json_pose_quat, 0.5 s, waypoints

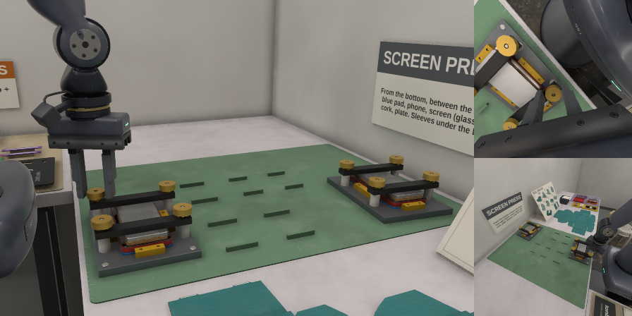R 268 17 65, 0 0 -100, -91 42 0, 34. Base. Camera 236 -635 320, 37 88 -31, 92 -38 1
{"arm": {"position": [0.268, 0.017, 0.065], "rotation": [0.000, 0.539, -0.842, 0.000], "gripper": 0.034}, "base": [0.000, 0.000, 0.000]}

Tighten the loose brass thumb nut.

{"arm": {"position": [0.268, 0.018, 0.065], "rotation": [0.001, 0.917, -0.400, 0.001]}}
